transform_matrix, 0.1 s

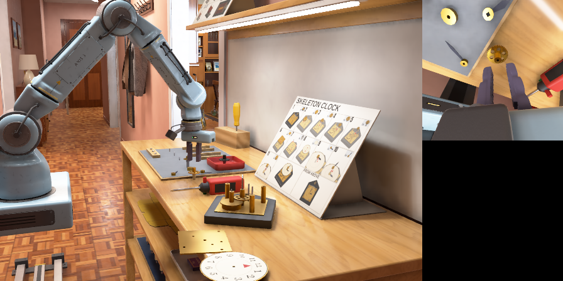R 559 53 76, 0 0 -100, 70 -72 0, 19. Base. Camera 171 -1254 387, 32 93 -19, 94 -33 0
matrix: 0.719 0.695 0.003 0.559 0.695 -0.719 0.000 0.053 0.002 0.002 -1.000 0.076; gripper: 0.019
base: 0.000 0.000 0.000

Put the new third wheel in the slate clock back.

matrix: 0.718 0.696 0.003 0.559 0.696 -0.718 0.000 0.053 0.002 0.002 -1.000 0.058
